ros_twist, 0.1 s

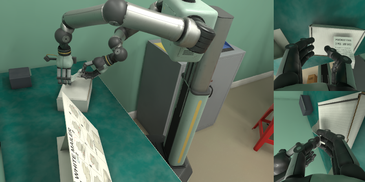R 547 -29 964, 82 -7 -56, -56 4 -83, 0, tips 0 -7 144, 23 2 145, 0 7 148, -23 1 145. L 631 57 975, 0 2 -100, -11 -99 -2, 28, tips 0 23 145, 23 -22 147, 0 -22 146, -23 -22 146. Base. Camera 498 1056 1622, -19 -80 -57, -98 15 12

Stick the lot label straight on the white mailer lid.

right_twist: {linear: {x: -0.014, y: 0.010, z: -0.085}, angular: {x: 0.02, y: -0.06, z: -0.03}}
right_gripper: {position: 0.000}
right_thumb: {thumb_x: 0.000, thumb_y: 0.000, thumb_z: 0.000}
right_index: {index_x: 0.000, index_y: 0.000, index_z: 0.000}
right_middle: {middle_x: 0.000, middle_y: 0.000, middle_z: 0.000}
right_ring: {ring_x: 0.000, ring_y: -0.009, ring_z: -0.003}
left_twist: {linear: {x: 0.000, y: 0.000, z: 0.000}, angular: {x: 0.00, y: 0.00, z: 0.00}}
left_gripper: {position: 0.028}
left_thumb: {thumb_x: 0.000, thumb_y: 0.000, thumb_z: 0.000}
left_index: {index_x: 0.000, index_y: 0.000, index_z: 0.000}
left_middle: {middle_x: 0.000, middle_y: 0.000, middle_z: 0.000}
left_ring: {ring_x: 0.000, ring_y: 0.000, ring_z: 0.000}
cmd_vel: {linear: {x: 0.000, y: 0.000}, angular: {z: 0.00}}
